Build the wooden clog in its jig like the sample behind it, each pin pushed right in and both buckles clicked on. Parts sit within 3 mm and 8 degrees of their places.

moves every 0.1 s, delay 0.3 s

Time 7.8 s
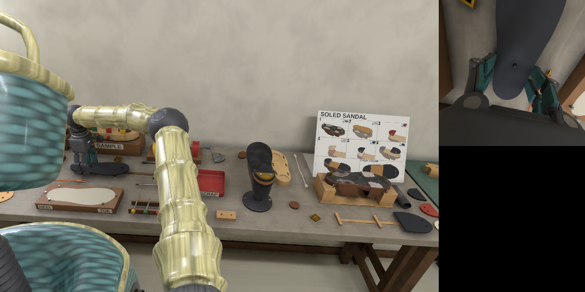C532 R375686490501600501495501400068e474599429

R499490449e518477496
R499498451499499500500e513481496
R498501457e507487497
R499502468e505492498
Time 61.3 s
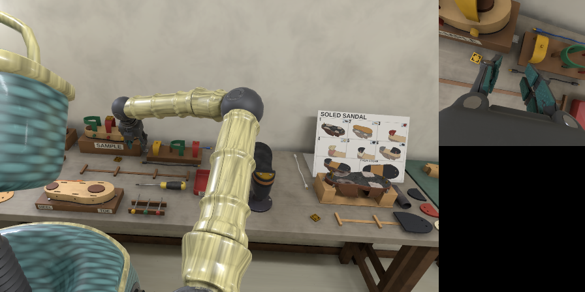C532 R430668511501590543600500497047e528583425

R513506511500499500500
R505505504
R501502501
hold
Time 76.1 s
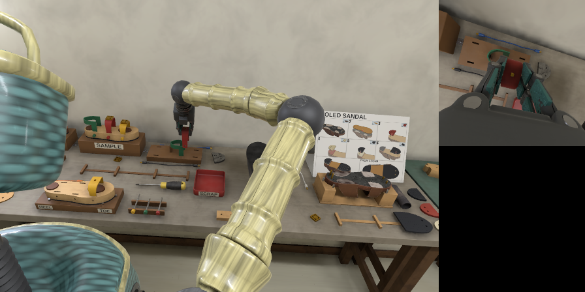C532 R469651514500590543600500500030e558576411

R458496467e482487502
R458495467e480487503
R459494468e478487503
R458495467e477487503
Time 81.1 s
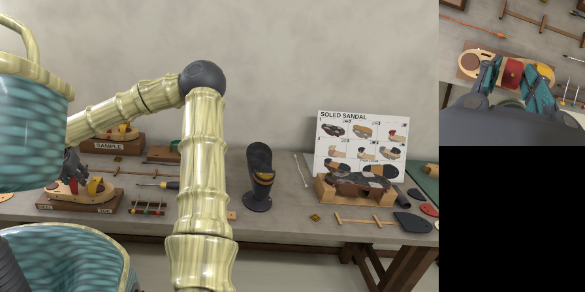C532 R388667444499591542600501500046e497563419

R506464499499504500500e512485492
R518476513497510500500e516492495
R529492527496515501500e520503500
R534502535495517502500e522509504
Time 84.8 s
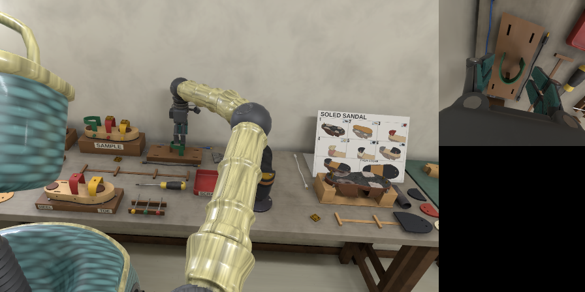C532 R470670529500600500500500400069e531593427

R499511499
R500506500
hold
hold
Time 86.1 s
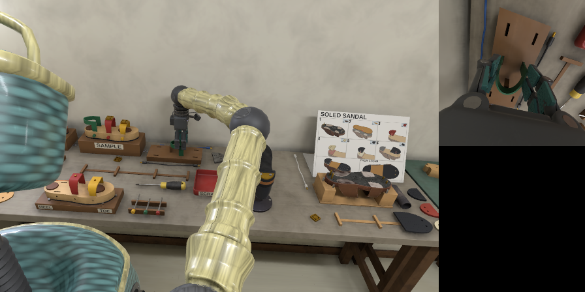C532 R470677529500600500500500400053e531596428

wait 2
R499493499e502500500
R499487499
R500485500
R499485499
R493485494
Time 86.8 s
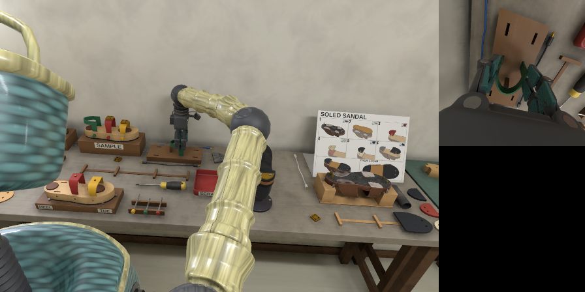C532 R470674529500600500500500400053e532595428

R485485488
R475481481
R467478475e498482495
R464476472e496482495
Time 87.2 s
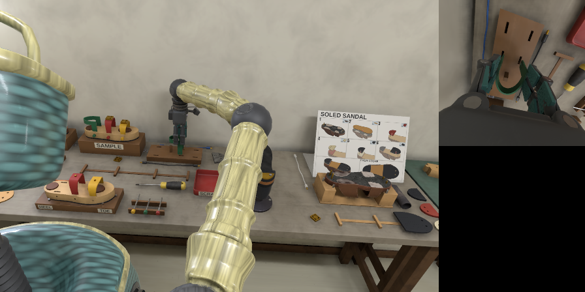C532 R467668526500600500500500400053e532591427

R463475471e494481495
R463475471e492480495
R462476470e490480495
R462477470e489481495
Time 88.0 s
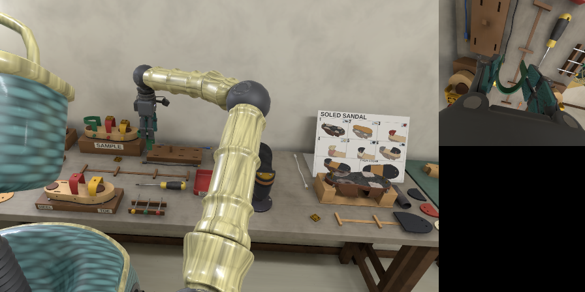C532 R436648500500600500500500400053e526573421

R458495467e480490499
R458496467e479490498
R459495467499500500500e477490498
R459495468e476491498
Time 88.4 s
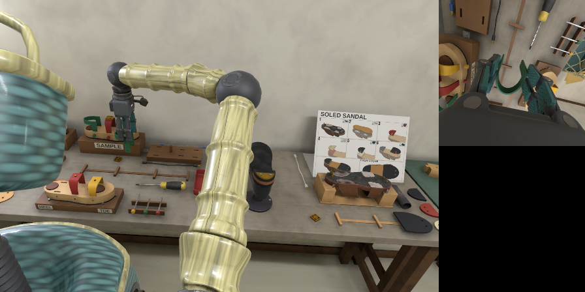C532 R416644483500600500500500400053e518568420

R459496468e475492498
R458495467e474492497
R458495467e473492497
R459497467e472493497
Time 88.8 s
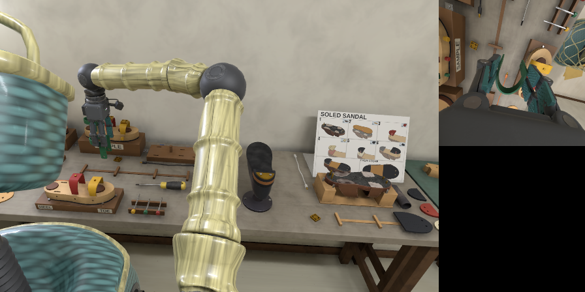C532 R400642470501600500500500400053e507563419

R459501468e471495497
R463513471e471501499
R468525475e474507502
R477533482e480512505
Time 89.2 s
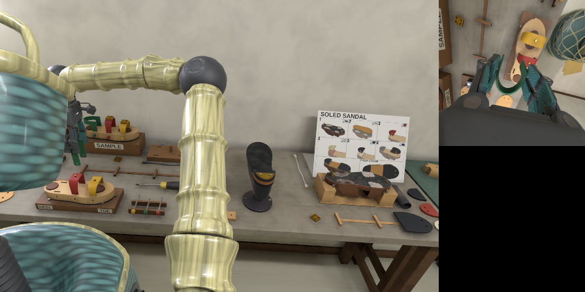C532 R383641454501600500500500400053e494560417

R486534488
R492527493
R495517497
R498508498500499500500
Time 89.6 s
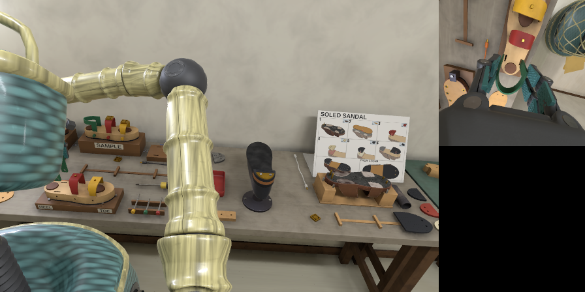C532 R372656445501600499500499400053e484564418

hold
hold
hold
hold
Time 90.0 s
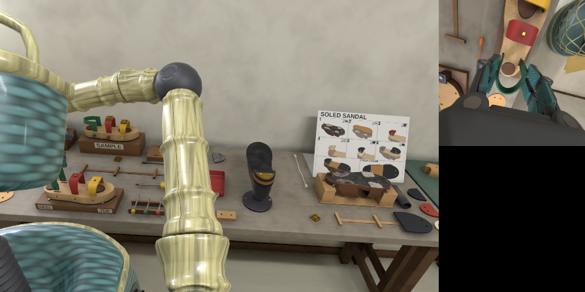C532 R371659444501600499501499400053e483566418

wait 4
R500503501500501501500
R500506501500501502500
R500507501500500502500
R500508500
R500509500e500507503
R500511500e500508504
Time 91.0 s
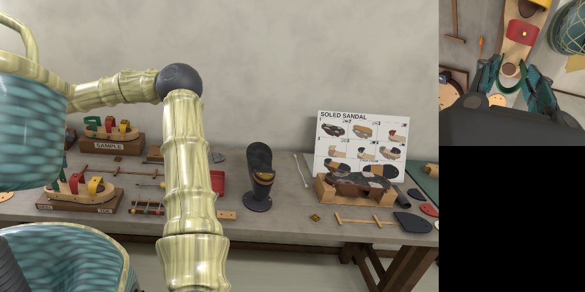C532 R371661445499600499500499400053e483567419

R500512500
R500512500
R500507499
hold
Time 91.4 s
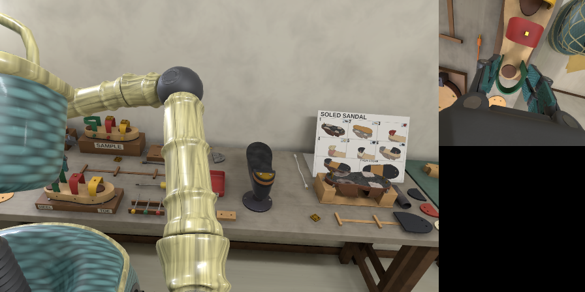C532 R371665445499600499500499400053e483569420

hold
hold
hold
R499502500500500500513
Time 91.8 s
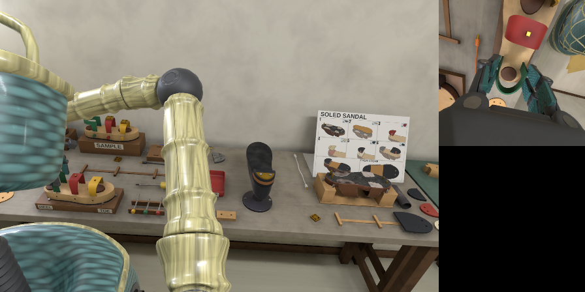C532 R371667445498600499500499400053e483570420

hold
hold
R500500500
hold
hold
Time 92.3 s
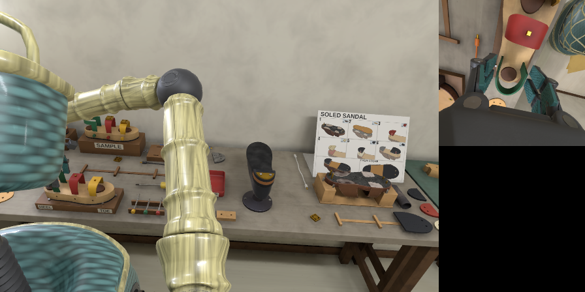C532 R371668445498600499500499400067e483570420

hold
R500491500
R502480499500499500500
R509470497500495499500e511488495
R517467494501489497488e518486495
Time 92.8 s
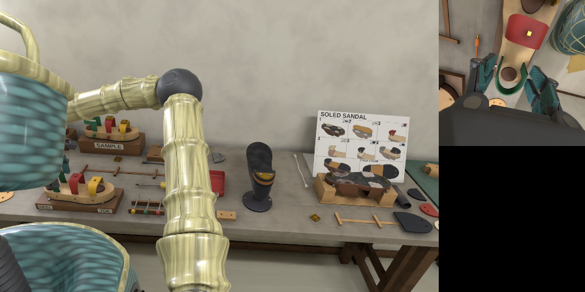C532 R371667445498600499500499400067e483569420

R531478490502480496500e526486495
R542492486503472494480e534489496
R547499485503469493500e537491496
R547499484503469493489e538491495
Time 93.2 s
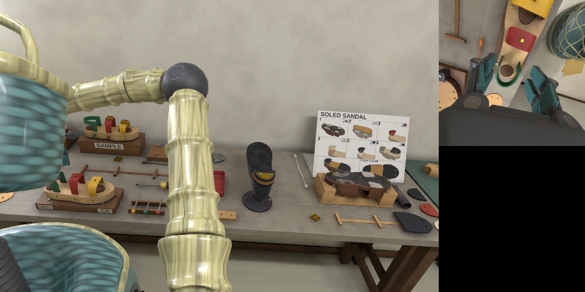C532 R377655443501600501513501401057e491563418

R547500484503469493500e540493494
R547500484503469493500e541494492
R547505484504469494500e541496492
R546513485504469494500e542500493
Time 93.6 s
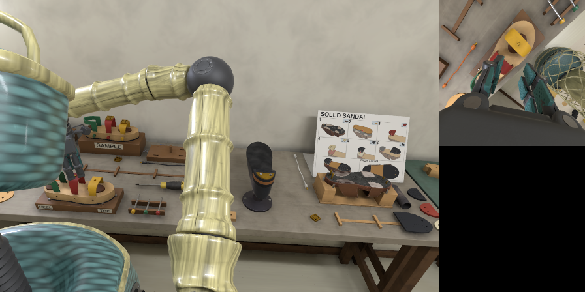C532 R397654437508599509556503417033e509559416

R542523486504472495500e538506495
R537532488504475496500e534511498
R533537489504477497500e531515500
R531538489504479498500e528516500
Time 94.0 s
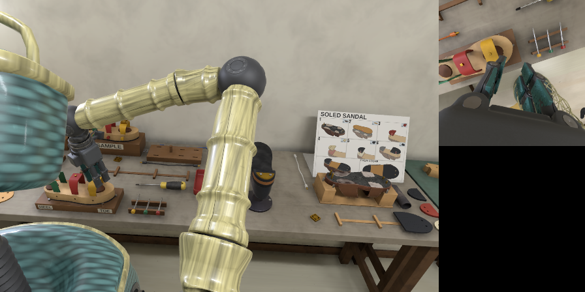C532 R418658431509598520588501452033e527559414

R527535490503482499500e525516500
R523529492503484499500e522514500
R516522494502489499500e515511500
R510514496501493499500e510507500
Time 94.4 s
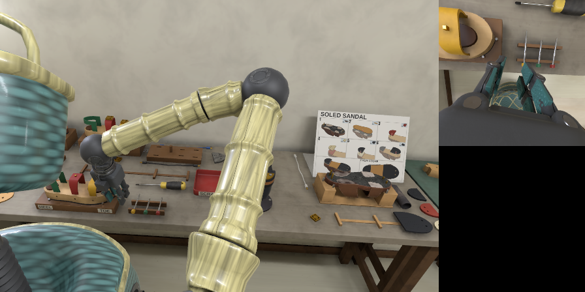C532 R433674427504596528599501485033e540566414

R505507498
R502502499500499500500
hold
hold
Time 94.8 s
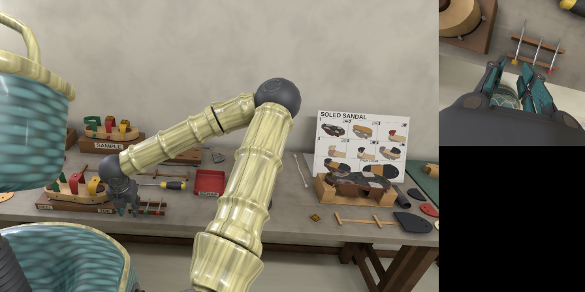C532 R439683425500595531600500501033e545570415

hold
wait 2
R499507499500501500492
R499514498500502500500
R499516499
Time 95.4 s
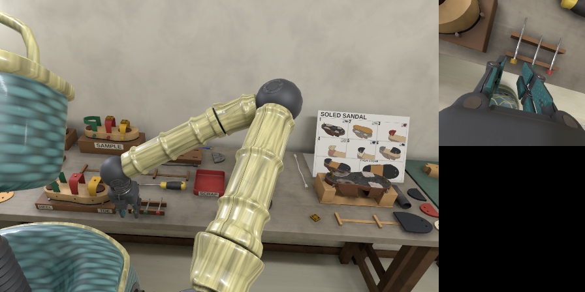C532 R440683425500595531600500501033e545570414

R499514500e496510506
R500508500
hold
hold
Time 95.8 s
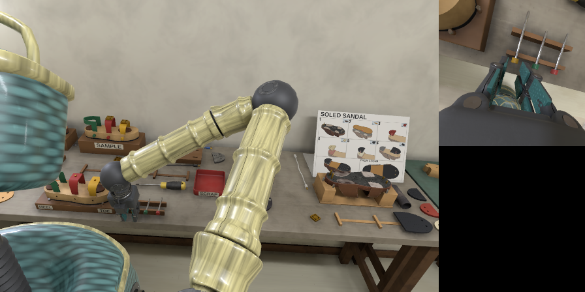C532 R439688425500595531600500499025e542573417

R499500499500500500474
hold
R500500500
hold
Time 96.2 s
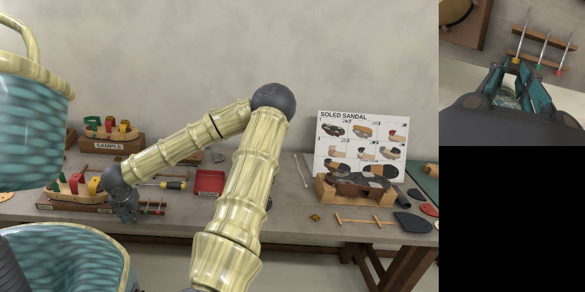C532 R439690425500595531600500499025e542574417

hold
hold
R499492498
R496483495
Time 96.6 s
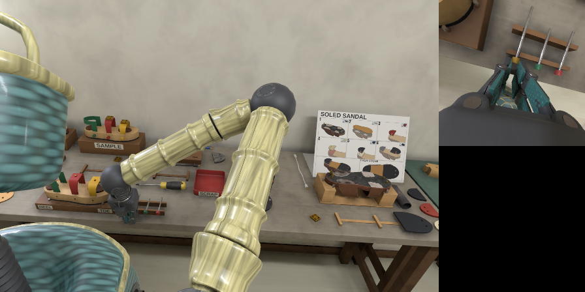C532 R439690425500595531600500499012e542574417

R489475487e493485495
R481473477e485483497
R475480469e474483501
R470488464499499499500e464487505
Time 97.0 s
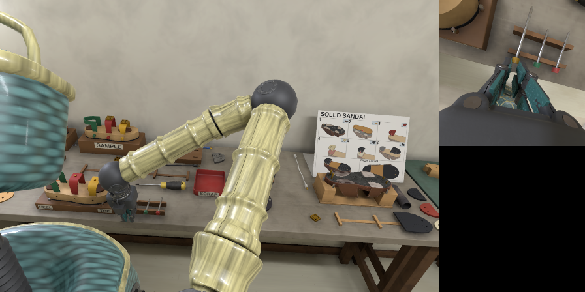C532 R437683422500595531600500499012e541569415

R468499463e458494509
R468509465499499500500e453500511
R463511473e450503511
R459508484e451505509
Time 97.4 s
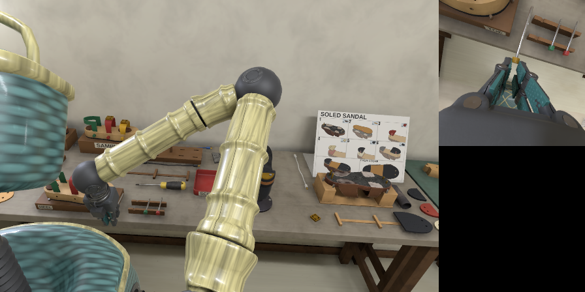C532 R426677406501595531600499500012e526564417

R463504495e462505506
R470501504e474506505
R482500510e488504503
R493500511e499502501
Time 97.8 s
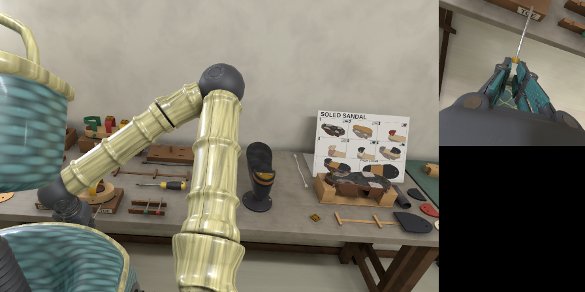C532 R408681398501595530600499500012e505565420

R499499507
R500499503
hold
hold
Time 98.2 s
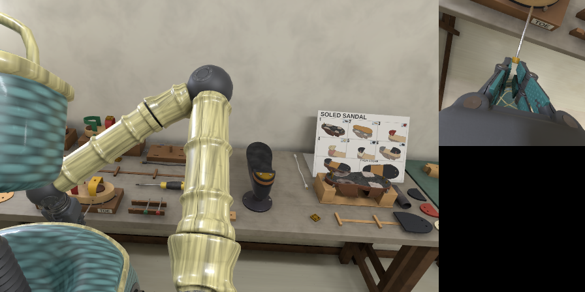C532 R405681402500595530600499501012e502566420

hold
hold
hold
R500501502500499500500
R500502505500498500500
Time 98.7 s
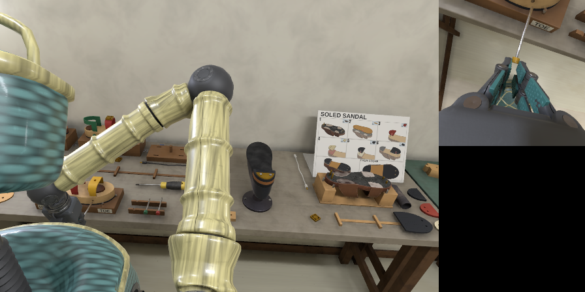C532 R404681402500595530600499501012e502566420

R500501506
R500500507
R500500507
R500500508
R501500511e505503502
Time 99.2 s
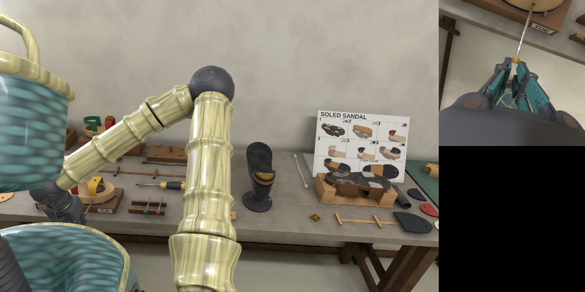C532 R404682404500595530600499502012e503567421

R501500516e507505502
R501500520e506504501
R501500521e507504501
R500499522e507504502
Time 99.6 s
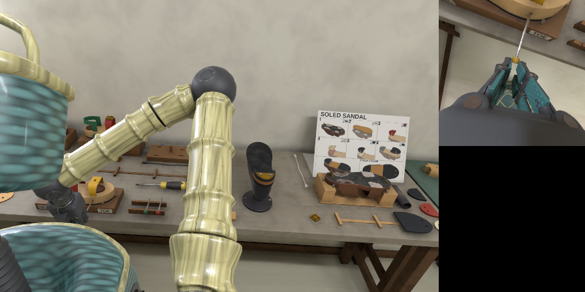C532 R404682408500595530600499502012e505568421

R500500522e506504502
R501500520e505503501
R501500516501500500500e505504501
R500499512e503502500
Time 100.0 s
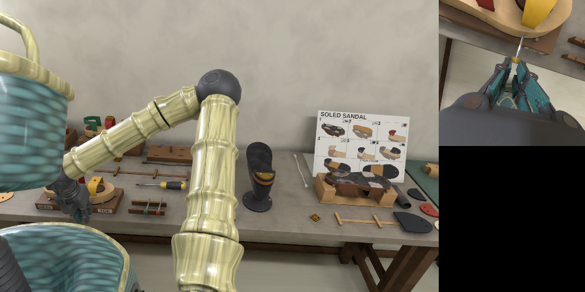C532 R404682418500595530600499502012e508570422

R500500508
R500500504
hold
hold
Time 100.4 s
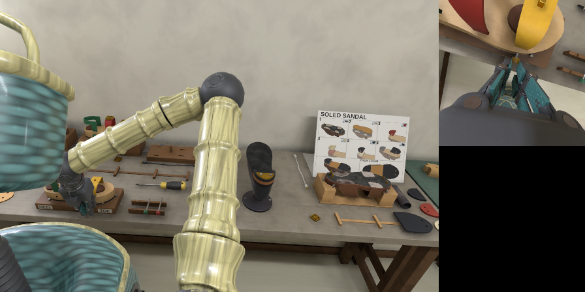C532 R404682425500595530600499502012e510571422

hold
hold
R500500500500500500513
hold
hold
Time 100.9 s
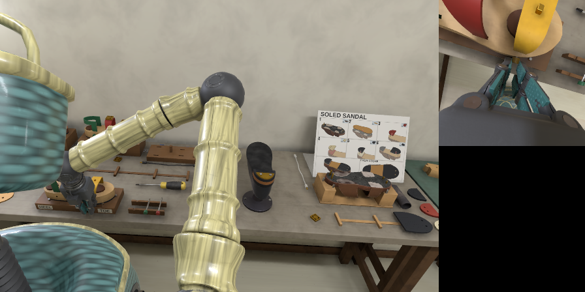C532 R404682425500595531600499502013e510571422

hold
hold
hold
R500497492
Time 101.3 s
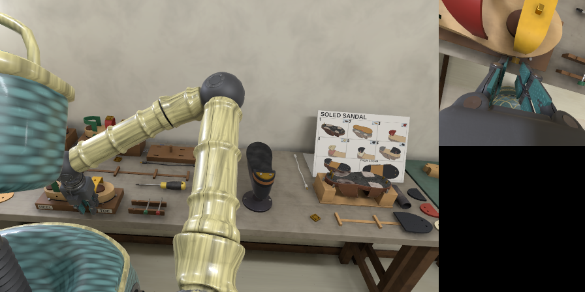C532 R404682425500595531600499502026e510571422

R501494485
R507485486e509490495
R517478492e522488492
R532484498e535490490
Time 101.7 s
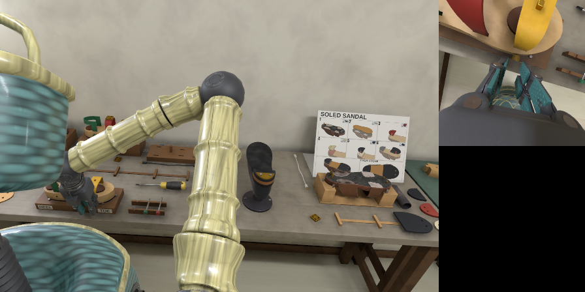C532 R405681422500595531600499502026e510569421

R544496502500500500508e545497490
R548502503e549501489
R549502503500501500500e549501486
R549502502e549502484
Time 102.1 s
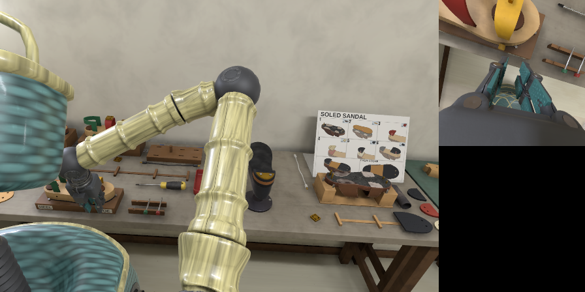C532 R418675421500595531600500502026e525565418

R549502502e549503482
R548506502e548507482
R546510503e545510482
R540512502e538511484
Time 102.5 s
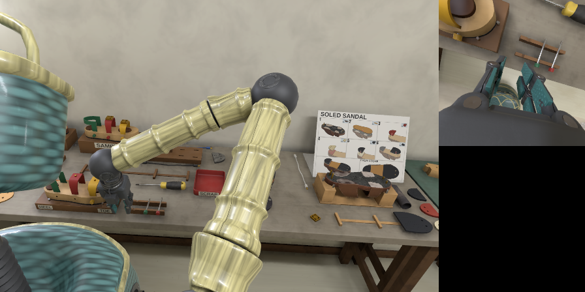C532 R440676423499595531600500502034e547567412

R533512502501501500500e530510487
R523510502e520508491
R514507500e512505494
R506504500e505503498
